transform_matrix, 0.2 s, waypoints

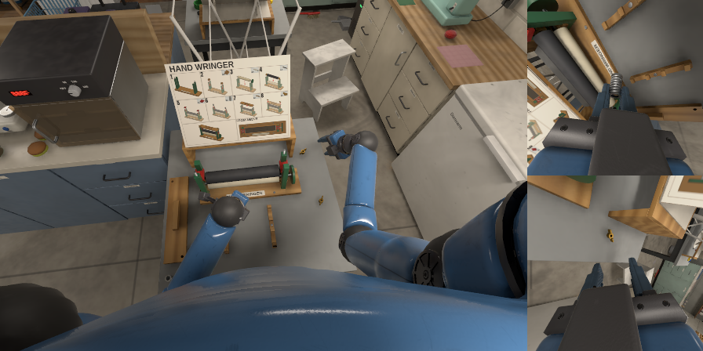R 611 -316 155, 55 23 -80, 68 43 59, 49. L 393 45 180, 42 -5 -91, -69 64 -35, 21. Base. Head -7 62. Camera 95 -8 930, 47 -6 -88, -12 -99 0
right matrix: -0.482 0.682 0.550 0.611 0.873 0.429 0.233 -0.316 -0.077 0.593 -0.802 0.155; gripper: 0.049
left matrix: -0.592 -0.688 0.419 0.393 -0.771 0.635 -0.047 0.045 -0.234 -0.351 -0.907 0.180; gripper: 0.021
base: 0.000 0.000 0.000
head: -0.120 1.077

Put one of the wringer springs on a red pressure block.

right matrix: -0.482 0.682 0.550 0.611 0.873 0.429 0.234 -0.316 -0.077 0.593 -0.802 0.155
left matrix: -0.700 -0.565 0.436 0.425 -0.657 0.750 -0.083 0.006 -0.280 -0.344 -0.896 0.202; gripper: 0.017
